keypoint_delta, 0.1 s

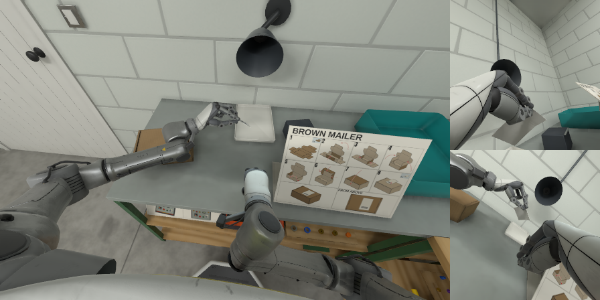R 80 528 282, 5 90 43, 11 -43 90, 0, tips 18 44 134, 25 55 135, 6 53 135, -11 45 65. L 38 450 512, 91 39 15, -29 85 -44, 0, tips 17 -43 134, 25 -54 136, 7 -56 135, -11 -46 60. Base. Head 8 51. Camera 1442, 0 78 63, 100 0 0

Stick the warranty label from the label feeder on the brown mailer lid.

R500500500t500503499i499498499m500500499r500500500 L500500500t496489496i498508497m500504499r500500500 B500500500
